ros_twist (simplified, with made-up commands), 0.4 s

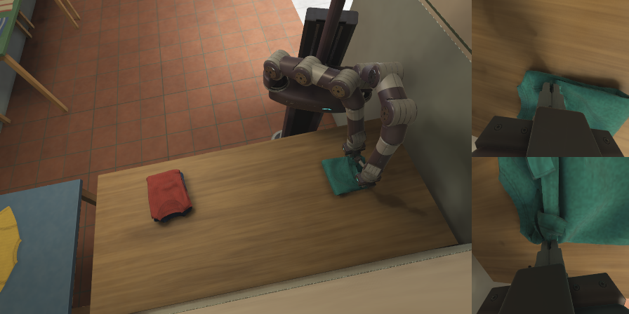R 245 260 852, -11 22 -97, 40 -88 -24, 5. L 399 325 853, -8 19 -98, 41 -89 -20, 5. Base. Camera 940 -102 2073, -41 -17 -90, -24 97 -7

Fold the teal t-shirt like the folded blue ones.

right_twist: {linear: {x: -0.005, y: 0.009, z: 0.003}, angular: {x: 0.00, y: 0.00, z: 0.00}}
right_gripper: {position: 0.030}
left_twist: {linear: {x: -0.003, y: 0.008, z: 0.003}, angular: {x: 0.00, y: 0.00, z: 0.00}}
left_gripper: {position: 0.030}
cmd_vel: {linear: {x: 0.000, y: 0.000}, angular: {z: 0.000}}
